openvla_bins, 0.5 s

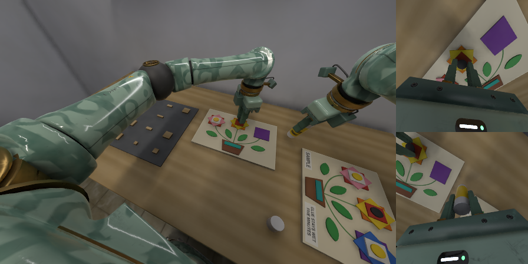R 328 -18 418, -1 44 90, 95 -28 15, 29. L 175 -56 541, 1 65 76, 12 75 -65, 23. Base. Head 32 49. Camera 412, 0 -66 -75

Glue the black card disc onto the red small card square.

128 128 128 128 128 128 44 127 133 135 128 128 128 49 128 128 128 128 128
